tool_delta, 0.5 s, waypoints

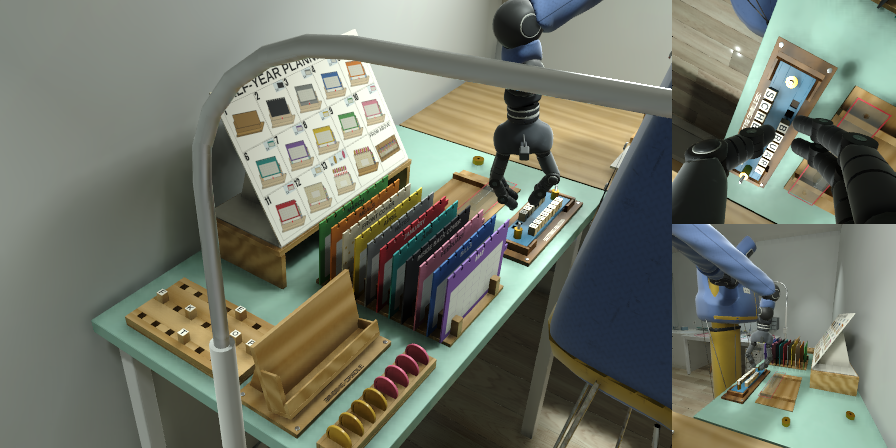R 380 771 1251, 14 99 0, -96 14 24, 19, tips 0 -22 176, 15 20 178, -15 20 178. Base. Camera 856, 0 56 83, 100 0 0

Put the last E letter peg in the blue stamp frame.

R560556404495489413501t500500500i500500500m500500500 B500500500
